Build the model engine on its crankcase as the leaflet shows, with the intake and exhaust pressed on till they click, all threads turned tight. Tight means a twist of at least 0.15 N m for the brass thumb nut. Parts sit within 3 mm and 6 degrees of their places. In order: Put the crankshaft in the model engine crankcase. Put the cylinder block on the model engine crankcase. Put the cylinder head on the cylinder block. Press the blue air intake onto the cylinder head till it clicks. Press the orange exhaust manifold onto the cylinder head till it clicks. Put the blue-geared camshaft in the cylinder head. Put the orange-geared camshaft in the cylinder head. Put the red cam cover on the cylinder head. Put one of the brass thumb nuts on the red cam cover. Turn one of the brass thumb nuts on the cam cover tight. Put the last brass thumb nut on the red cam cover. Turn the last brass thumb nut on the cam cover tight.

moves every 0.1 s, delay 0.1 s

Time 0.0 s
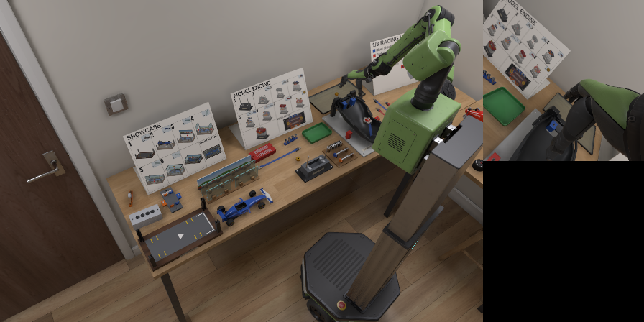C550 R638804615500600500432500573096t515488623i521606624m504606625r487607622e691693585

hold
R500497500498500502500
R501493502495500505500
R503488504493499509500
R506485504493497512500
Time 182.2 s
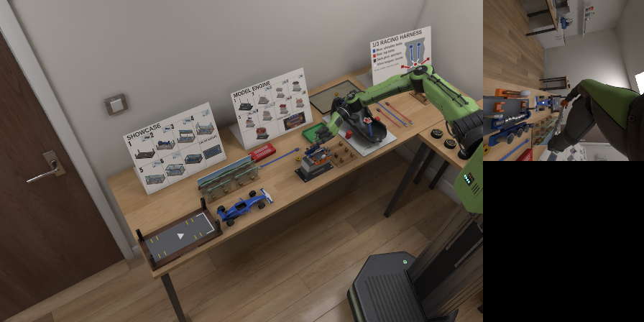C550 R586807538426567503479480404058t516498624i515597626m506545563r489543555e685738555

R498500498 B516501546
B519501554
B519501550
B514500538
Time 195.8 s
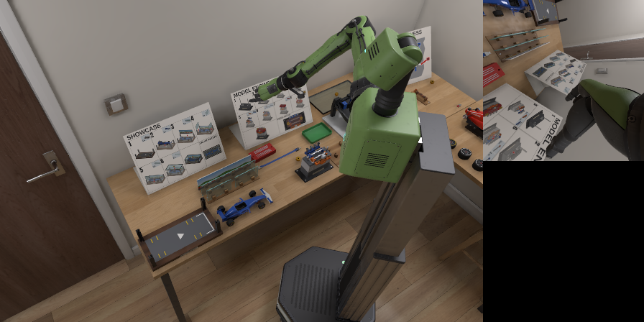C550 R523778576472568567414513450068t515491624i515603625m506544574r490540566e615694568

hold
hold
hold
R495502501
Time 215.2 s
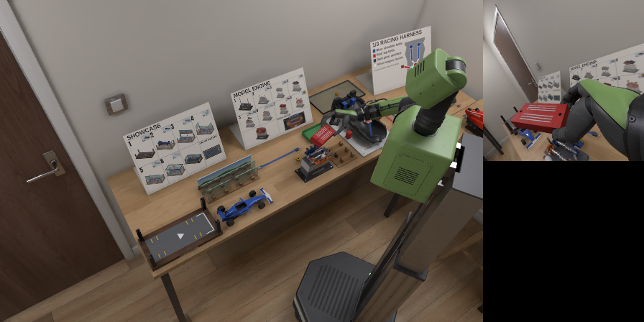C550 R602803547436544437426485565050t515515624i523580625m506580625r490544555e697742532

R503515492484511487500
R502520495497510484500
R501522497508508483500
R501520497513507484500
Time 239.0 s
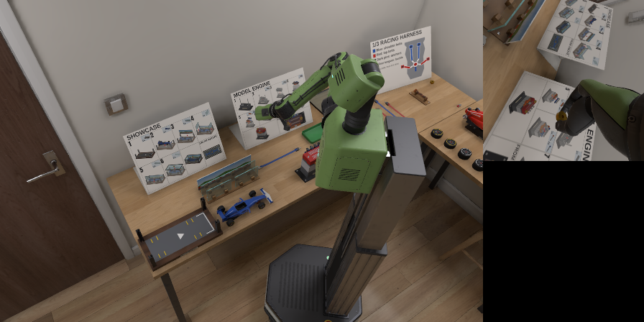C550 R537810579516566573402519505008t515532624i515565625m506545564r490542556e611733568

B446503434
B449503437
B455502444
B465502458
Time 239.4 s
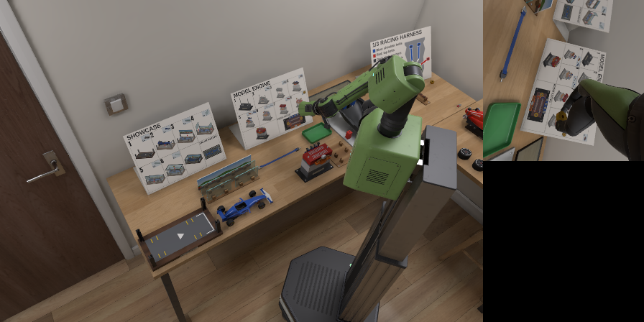C550 R589809583530566569405518524008t515532624i515565625m506545564r490542556e658731559

R497500500 B477501472
hold
R494502501 B496500506
R495502501 B494500520
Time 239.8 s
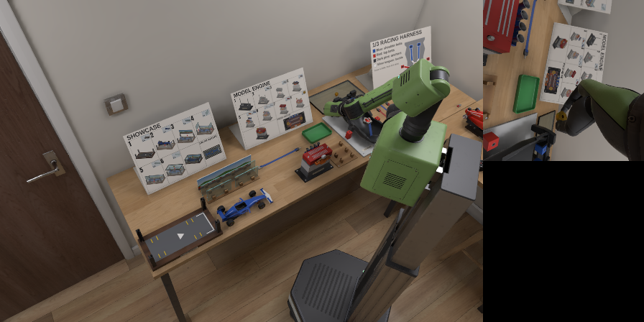C550 R613809581536566566407518533008t515532624i515565625m506545564r490542556e679732551

B488500533
R503498498 B482500545
Ri502485495m500501499r500501499 B478499557
R499499498 B475499566
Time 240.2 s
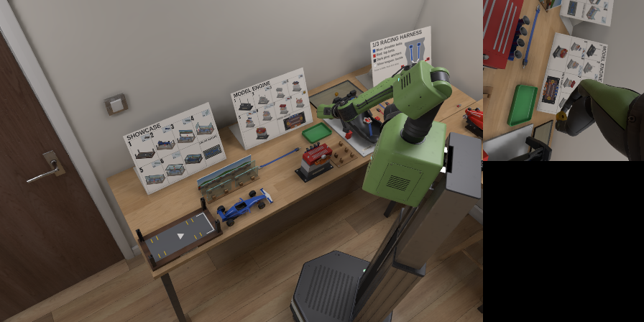C550 R603809577530566569405518525008t515532624i515565625m506545564r490542556e673734551

B473499572
B471498576
B470498578
B471498575
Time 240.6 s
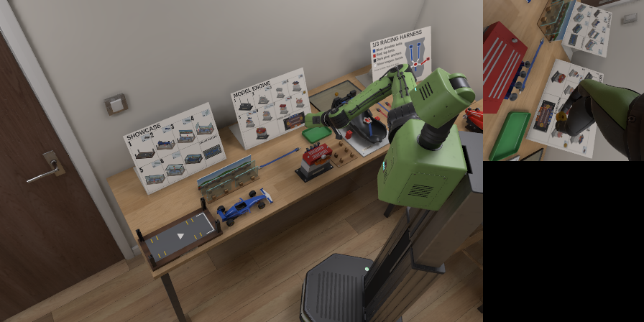C550 R584809563515566574402518504009t515531624i515564625m506546563r490543556e660735552

R500500500 B473498570
B476499563
B479499554
B484499543
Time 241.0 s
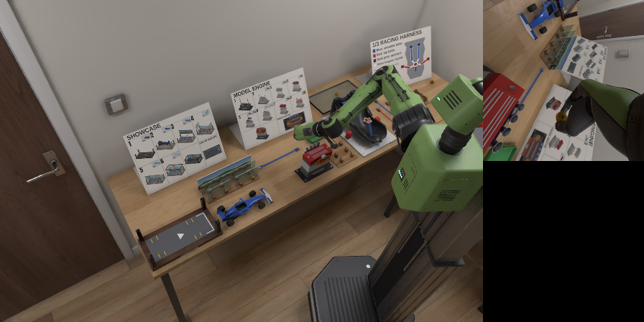C550 R569809546500566575403518484009t515531624i515564625m506546563r490543556e646736550

R501500500 B489499530
B494500515
R500500501
hold
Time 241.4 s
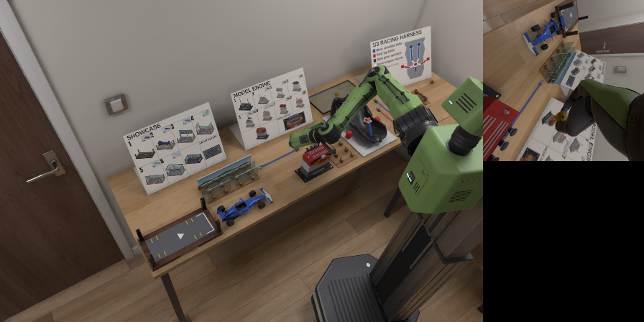C550 R563809536492566575405518474009t515531624i515564625m506546563r490543556e638735549

hold
hold
hold
hold
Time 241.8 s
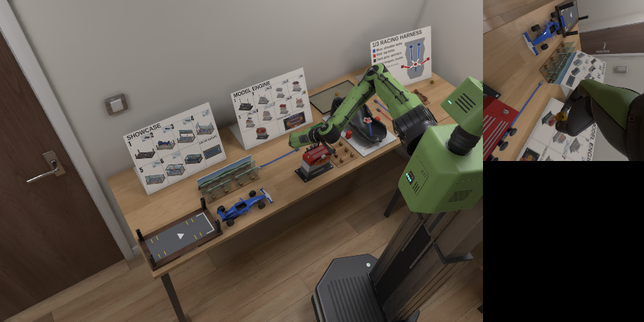C550 R563809537492566575405518474009t515531624i515564625m506546563r490543556e637734549

hold
hold
hold
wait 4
R500498500e500498500
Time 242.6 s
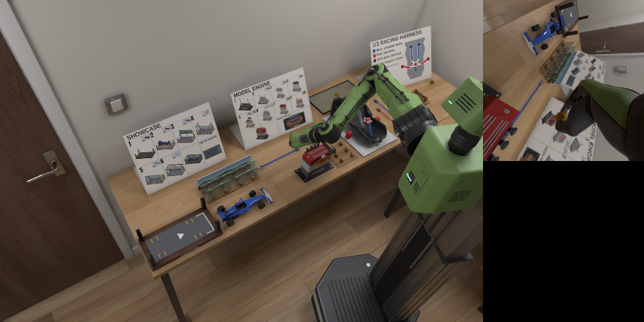C550 R563809537493566575405518474009t515531624i515564625m506546563r490543556e637734549

R500492500e500492500
R500483500e498481501
R500476499e492468502
R500474499e484458502
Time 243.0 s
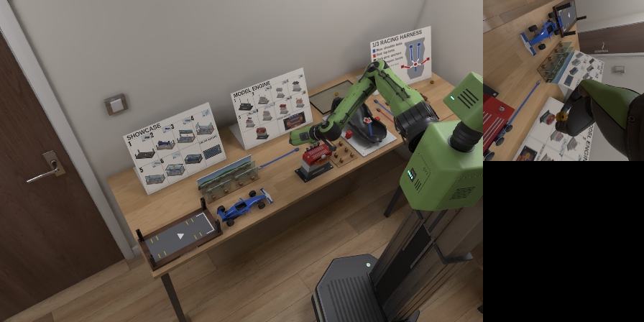C550 R563804537492566575405518474009t515531624i515564625m506546563r490543556e637729549

R500476500e484460501
R500481500e504484500
R501489500e522511497
Re517513497
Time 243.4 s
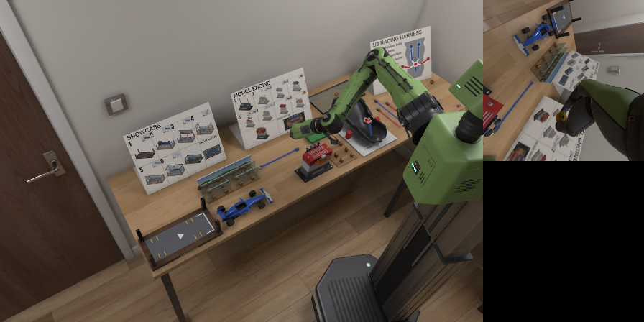C550 R563795537492566575405518474009t515531624i515564625m506546563r490543556e633715550

hold
hold
R498499499
hold
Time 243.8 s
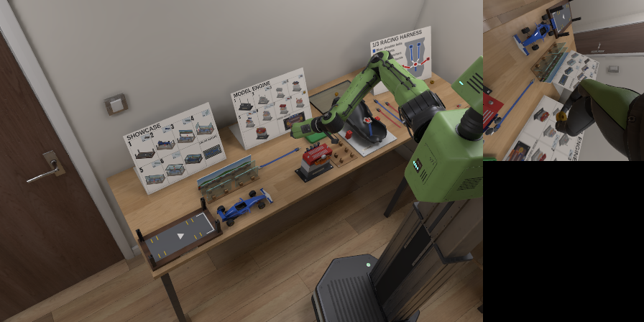C550 R563795537493566575405518474009t515531624i515564625m506546563r490543556e637719549

R505507497495503501500
R512521494484509504500
R517529492477514505500
R519532490474517505500
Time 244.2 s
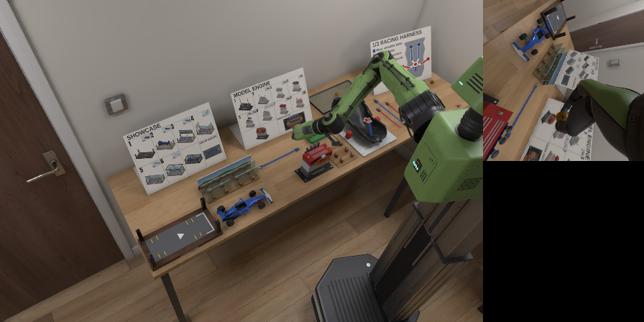C550 R567801535496577564403511481009t515531624i515564625m506546563r490543556e638719549

R520531490474518504500
R521526491476517503500
R519520492480515502500
R514514494486512501500
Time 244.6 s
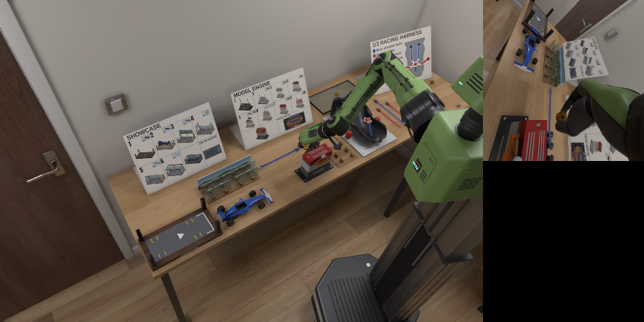C550 R576814530504595532400503504009t515531624i515564625m506546563r490543556e642719549

R509509497491507501500
R503504498496503500500
R501500499
hold
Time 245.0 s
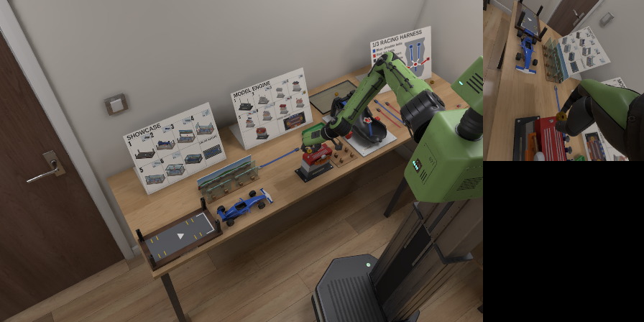C550 R579817528506598521401503513009t515531624i515564625m506546563r490543556e644720549

hold
hold
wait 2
R500503500498500500500
R501505500497500501500
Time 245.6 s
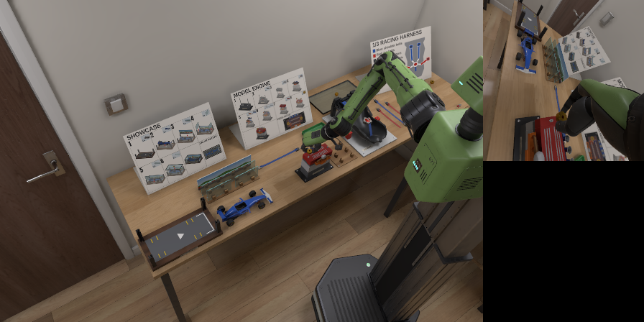C550 R579817528506598521401503513009t515531624i515564625m506546563r490543556e644719549

R501507501498500501500
R500508500
R500507499499499501500
R500505499499499501500
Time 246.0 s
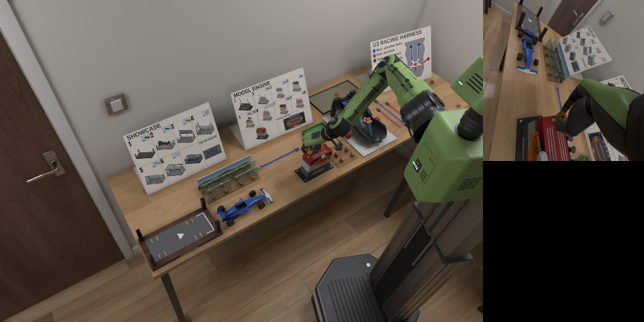C550 R579820528505598518401502513009t515531624i515564625m506546563r490543556e648724548

R500504500500500501500
R499504500
R500503500
R500502500
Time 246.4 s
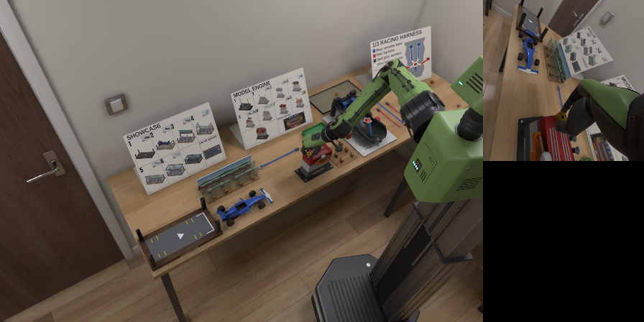C550 R579822528503598517401501512009t515531624i515564625m506546563r490543556e652728547

R500502499
R500502499
R500502500
hold
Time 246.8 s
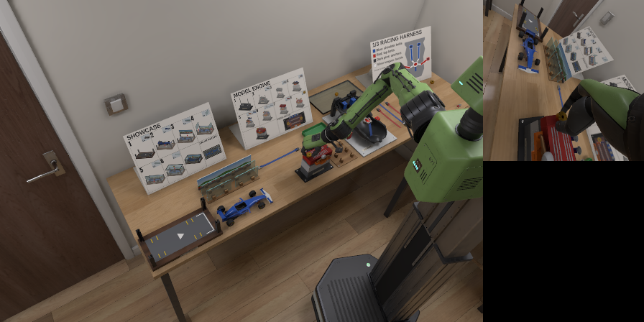C550 R579823528503598517401501512009t515531624i515564625m506546563r490543556e653730546

R500502499
R500502499500500501500
hold
hold
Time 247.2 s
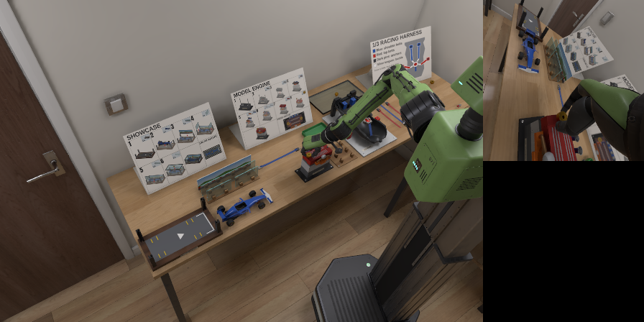C550 R579824528503598517401500512009t514531624i515564625m506546563r490543556e654731545

R500500502491511502500t503518494i503482494
R500499504483525505500t503520494
R500499504481537507500
R501500503484546509500t503520493i503482494
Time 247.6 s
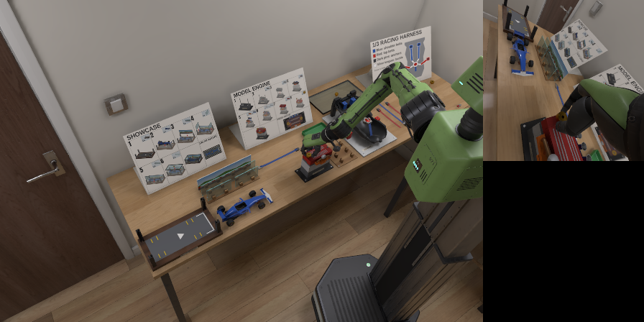C550 R579824528501600504405500530009t514531624i515563625m506546563r490543556e653729546

R502500501489550509500
R502500500493552508500
R501500500497552505500
R500499499499552502500
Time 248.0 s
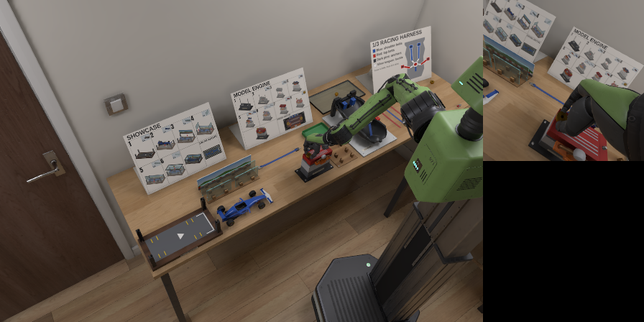C550 R579824529484598491449500586009t514531624i515563625m506546563r490543556e659742539

R500499499500553500500
R499500499500550499500
R500499499500537499500
R500499499501522500500t503515496i502486496
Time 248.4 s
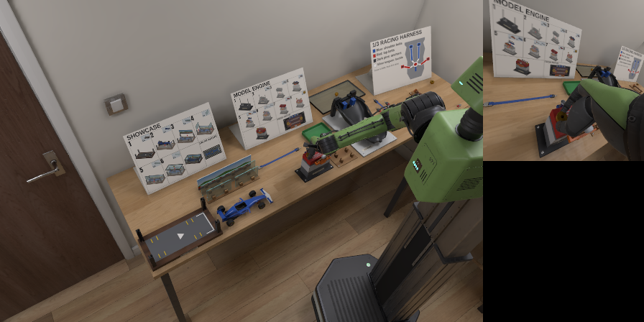C550 R579824528480598504524501597008t514531624i515563625m506546563r490543556e653765521

R501499500501510501500t501504499i501494499
Rt500499500i500500499
Rt500497500i500501500
R500500500t500497500i500503500
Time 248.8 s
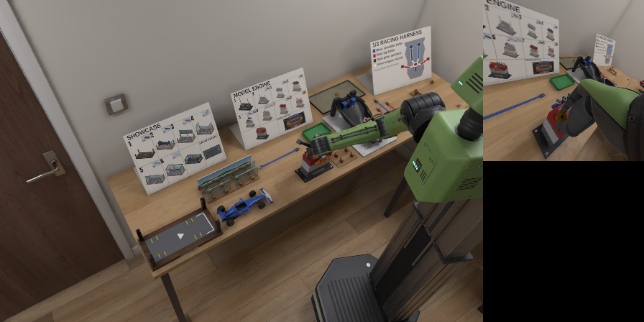C550 R579824528481598509543500590010t514530624i515565625m506546563r490543556e649768518

Rt500496500i500504500
hold
Rt501497500i500501500m500499505r500498504
R500500500500499500500m500499506r500499505
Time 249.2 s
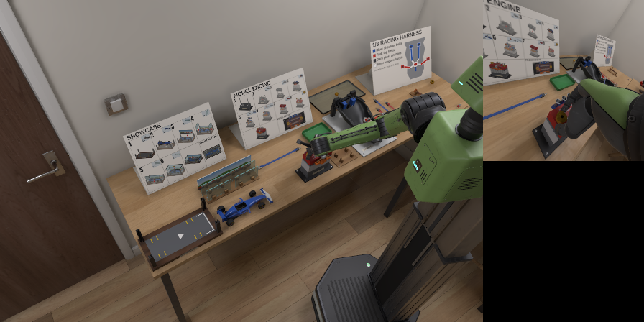C550 R579824528481598509543500590017t514526624i515569625m506545563r490543556e649768518

R500500501500493499500m500500506r500499506
R500500501499484498500m500501504r500499506
R500500502500469499500m500500502
R500500502500455500500m500500502r500499504
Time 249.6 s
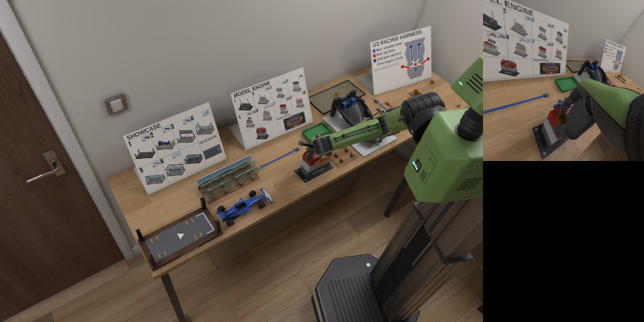C550 R579824529482598505527500596018t515524624i515569625m506545570r490541563e651766520

R500500502500448501500m500500502
R500500501500447500500
R499500499501447497500m500500502
R497500498504447493500
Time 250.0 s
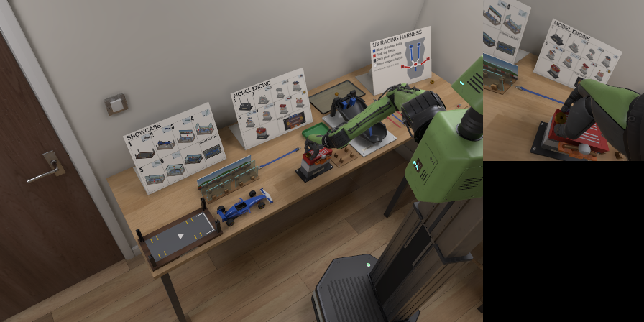C550 R579824529484598492453499588018t515524624i515569625m507545572r490540566e660747536

R497500497510449491500
R498500497513453491500t500504500i499496500m500499502
R499499497512465494500t500505500i500495500
R500499499508480497500t500505500
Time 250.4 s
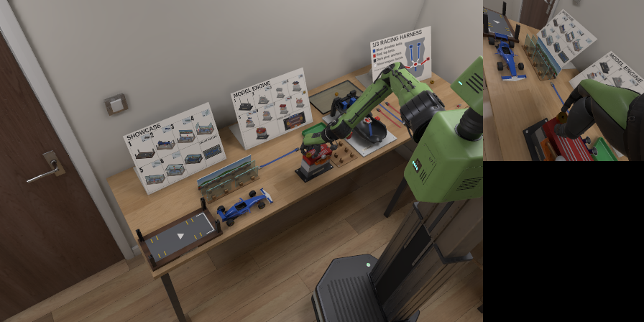C550 R579824528500600502406500534014t515526624i515567626m507544574r490540566e653729546

R500500500501497500500t501505499i501495499m499500500r500500499
R500500501494512502500t501511497i502489497m500500497r500500497
R501500502489530505500t501513496i502487496
R502500502487543508500m500500497r500500497
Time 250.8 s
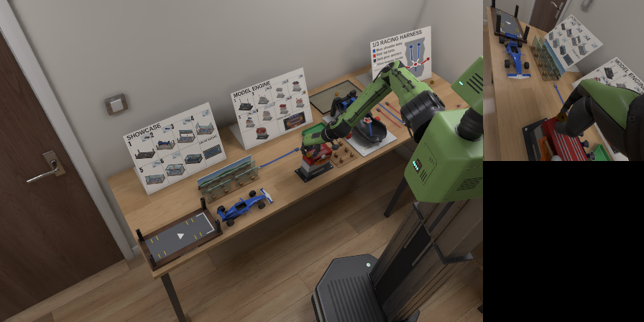C550 R579824528500600500407500537009t515529624i516563625m506544573r490541564e652728547

R502500502489550509500m500500497r500500497
R503499500493552509500t502512497m500500497
R502499499497553505500m500500497r500500497
R500500499499552501500t502511497i501489497m500500497r500500497
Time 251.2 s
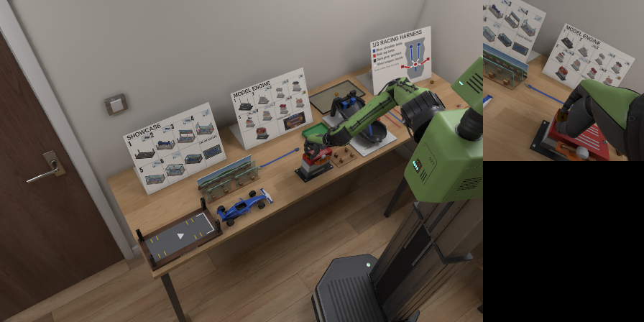C550 R579824529482598492458500591009t515530624i516563625m506544569r490541561e659742539

R500499499500552499500t502510497i501490497m500500497
R500499498500550499500t503509498i501491498m500500497r500501497
R500499498500537500500t502508498i500492498m500500497
R500499499501522501500t502507499
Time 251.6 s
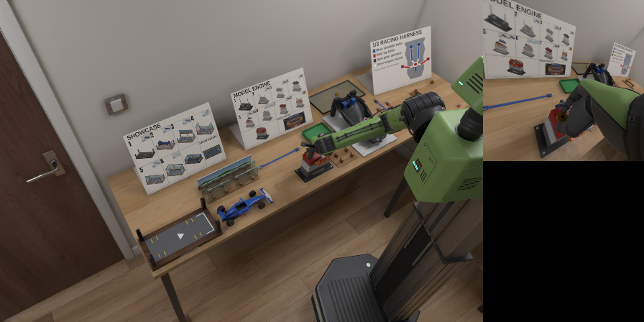C550 R579824528481598505531501595008t515531624i516564626m507544565r490541557e653765521

R501499500501510500500t502504499i501492498m500501498r500502499
Rt501503499i501494498m500501500r500501500
Rt501502500i501495499m500500501r500500502
Ri500496499m500499503r500499503
